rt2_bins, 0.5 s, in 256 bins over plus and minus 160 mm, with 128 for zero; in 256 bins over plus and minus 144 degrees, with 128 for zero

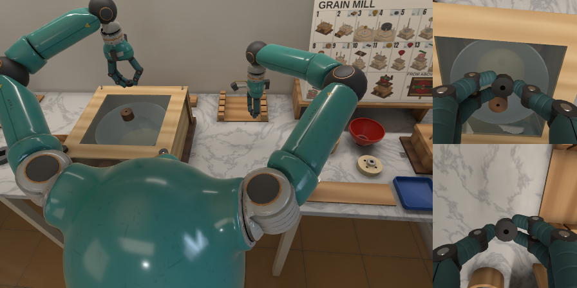R 519 -184 988, 0 1 -100, 98 21 0, 18, tips 0 -18 145, 12 17 147, -12 17 147. L 467 234 1140, 1 0 -100, 8 -100 0, 18, tips 0 17 145, 12 -18 146, -12 -18 146. Base. Camera -239 -203 1667, 65 15 -75, 15 -99 -6

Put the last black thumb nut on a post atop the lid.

0 128 128 128 128 128 128 249 128 128 128 128 128 128 128 128 128 128 128 128 128 128 128 249 128 128 128 128 128 128 128 128 128 117 158 136
